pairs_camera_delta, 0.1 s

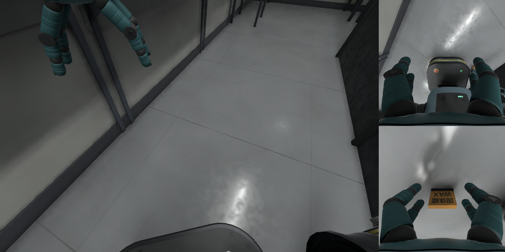R 374 505 543, -3 49 87, -99 13 -11, 80, tips 18 -46 131, 19 50 131, -19 50 131, -19 -45 131. L -141 -114 275, 0 66 75, 98 -15 13, 112, tips 19 66 131, 19 -66 131, -19 -66 131, -19 66 131. Base. Head -11 49. Camera 791, 0 -66 -75

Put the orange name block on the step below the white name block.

R: position x=-2 y=+0 z=+3 rotation rx=+8.9 ry=-1.2 rz=+1.0 thumb thumb_x=+0 thumb_y=+0 thumb_z=+0 index index_x=+0 index_y=+1 index_z=+0 middle middle_x=+0 middle_y=+0 middle_z=+0 ring ring_x=+0 ring_y=+0 ring_z=+0 | L: position x=+0 y=+0 z=+0 rotation rx=+0.0 ry=+0.0 rz=+0.0 | base forward=+0 left=+0 turn_left=+0.0 | head pan=+0.0 tilt=-0.1
